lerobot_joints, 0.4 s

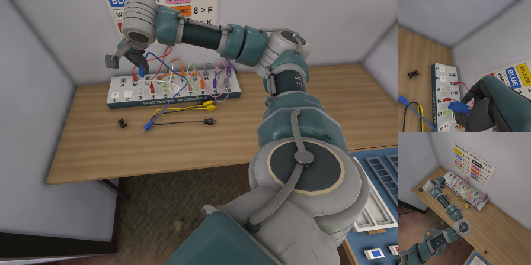R joints 68 60 -60 109 50 -79 28, 585 -275 306, 6 -29 -96, 98 18 1, 7, tips 17 31 124, 15 61 125, 7 45 63, -10 43 55, -22 42 51. Torso joints 786. Base. Head -45 57. Camera 103 -54 694, 38 -38 -84, -71 -71 0
{"j1.pos": 67.7, "j2.pos": 60.4, "j3.pos": -59.8, "j4.pos": 108.7, "j5.pos": 49.6, "j6.pos": -79.1, "j7.pos": 27.6, "grip.pos": 8, "thumb_x.pos": 16.9, "thumb_y.pos": 30.8, "thumb_z.pos": 124.2, "index_x.pos": 15.4, "index_y.pos": 61.3, "index_z.pos": 125.5, "middle_x.pos": 6.6, "middle_y.pos": 44.9, "middle_z.pos": 62.7, "ring_x.pos": -9.8, "ring_y.pos": 43.0, "ring_z.pos": 55.5, "little_x.pos": -21.8, "little_y.pos": 41.8, "little_z.pos": 50.7, "t1.pos": 786.4, "forward.pos": 0.0, "left.pos": 0.0, "turn_left.pos": 0.0, "pan.pos": -44.8, "tilt.pos": 57.3}

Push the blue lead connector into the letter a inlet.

{"j1.pos": 67.7, "j2.pos": 60.1, "j3.pos": -59.9, "j4.pos": 108.2, "j5.pos": 49.5, "j6.pos": -79.1, "j7.pos": 27.4, "grip.pos": 0, "thumb_x.pos": 18.1, "thumb_y.pos": 46.2, "thumb_z.pos": 119.2, "index_x.pos": 17.6, "index_y.pos": 46.2, "index_z.pos": 120.5, "middle_x.pos": 6.5, "middle_y.pos": 44.9, "middle_z.pos": 62.8, "ring_x.pos": -10.3, "ring_y.pos": 43.7, "ring_z.pos": 55.5, "little_x.pos": -21.4, "little_y.pos": 41.8, "little_z.pos": 50.8, "t1.pos": 786.4, "forward.pos": 26.5, "left.pos": 2.6, "turn_left.pos": 0.0, "pan.pos": -44.8, "tilt.pos": 57.3}
